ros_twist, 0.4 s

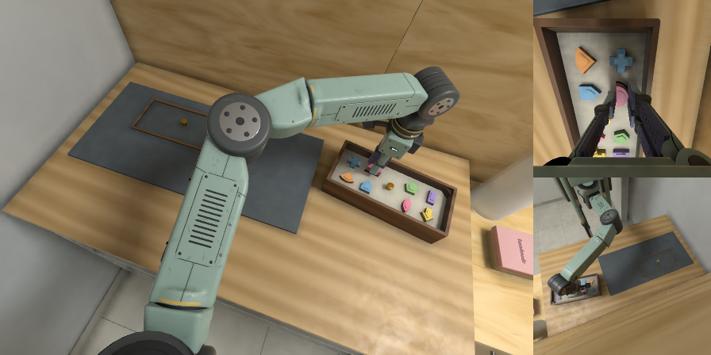R 785 -254 72, 0 0 -100, 99 -16 0, 18. Base. Camera 321 -78 660, 48 12 -87, 33 -94 5

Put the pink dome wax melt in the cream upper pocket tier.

twist: {linear: {x: -0.001, y: 0.002, z: -0.019}, angular: {x: 0.00, y: 0.00, z: 0.03}}
gripper: {position: 0.000}
cmd_vel: {linear: {x: 0.000, y: 0.000}, angular: {z: 0.000}}
